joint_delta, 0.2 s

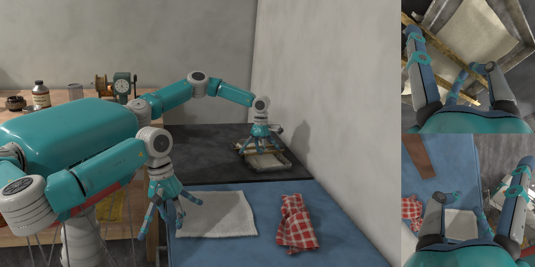R joints 98 42 -61 94 86 -98 -93, 517 -100 156, 25 2 -97, -93 27 -24, 31, tips 0 -22 123, 93 0 111, 0 22 123, -93 0 111. L joints 79 99 -88 74 -64 72 -54, 438 633 40, 10 -9 -99, 74 -66 14, 5, tips 0 11 122, 90 0 114, 0 -8 122, -89 0 114. Torso joints 287. Base. Camera 951 -670 698, -49 78 -39, 84 54 3

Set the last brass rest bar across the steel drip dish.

R500500500500500500500501t500500500i503500497m500500500r497500497 L500500500501499498500501t500501500i500500501m500499500r501500500 B500500500
